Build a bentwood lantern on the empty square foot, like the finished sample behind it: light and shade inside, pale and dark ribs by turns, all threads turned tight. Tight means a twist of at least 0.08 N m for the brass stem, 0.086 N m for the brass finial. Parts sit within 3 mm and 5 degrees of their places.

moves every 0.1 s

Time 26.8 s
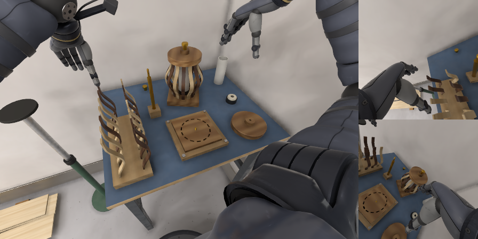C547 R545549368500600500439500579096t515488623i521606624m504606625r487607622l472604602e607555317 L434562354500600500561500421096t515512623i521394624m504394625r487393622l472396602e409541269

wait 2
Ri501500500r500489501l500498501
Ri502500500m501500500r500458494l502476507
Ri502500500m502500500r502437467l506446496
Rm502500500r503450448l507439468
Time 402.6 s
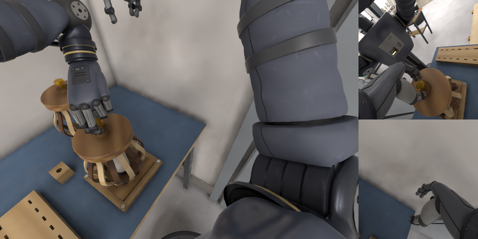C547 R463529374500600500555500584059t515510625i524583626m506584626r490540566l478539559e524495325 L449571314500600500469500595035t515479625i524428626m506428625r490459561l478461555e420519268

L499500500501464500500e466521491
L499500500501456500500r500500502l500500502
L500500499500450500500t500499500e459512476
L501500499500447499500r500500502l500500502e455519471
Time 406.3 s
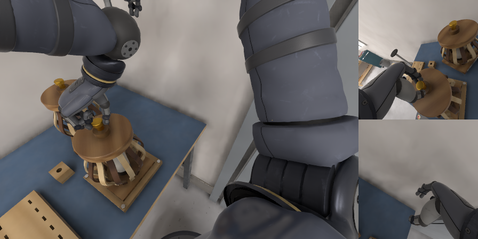C547 R463529374500600500555500584059t515510625i524583626m506584626r490540566l478539559e524495325 L449571315500600500597500523022t515475625i524438626m507437626r490460566l479461560e438493255

Lt501488497i499506498m499503498r500499498l500500499
Lt501484496i499508498m499504498r500500497l500500497
Lt501487497l501500497
L500500500500501500500t501489497r500500497
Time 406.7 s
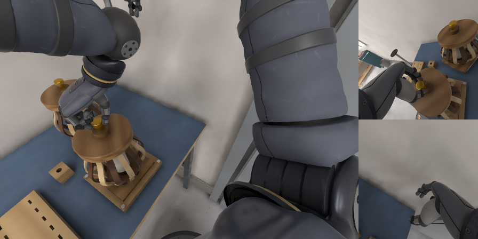C547 R463529374500600500555500584059t515510625i524583626m506584626r490540566l478539559e524495325 L449571315500600500597500523020t515472624i525438626m506437625r490460563l479461557e438493255

L500500500500506500500r500500497l501499497e490503501
L500501500500512500500e480506500
L500501500500517500500r500500497l500500498e474509500
L500501499499521500500t501488497r500499497l500500498e469512499
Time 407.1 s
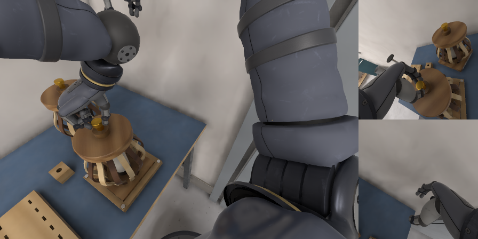C547 R463529374500600500555500584059t515510625i524583626m506584626r490540566l478539559e524495325 L449571315499600500600501507020t515473624i525438626m506437625r490460560l479460554e431495255

L500501499499528500500t501486497i498509498m500505498l500500498e460517498
L500501500500536500500t501485496i498510497r500499498l500499498
L500501500500545499500t501485496m500506498r500499498
L500501499500551499500t502484496l500499499
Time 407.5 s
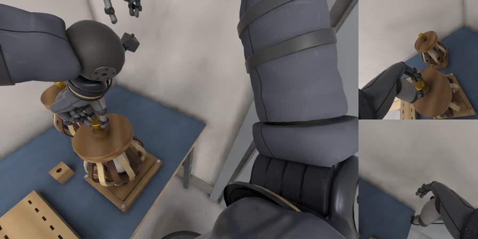C547 R463529374500600500555500584059t515510625i524583626m506584626r490540566l478539559e524495325 L449571315500600500589500455019t514472624i525438626m506437625r490459557l478460552e414500251

L500501499500553500500r500499499l500499499
L500501499500553500500m500506497r500499499l500499499
L500501499500553500500e457524472
L500501499500553500500
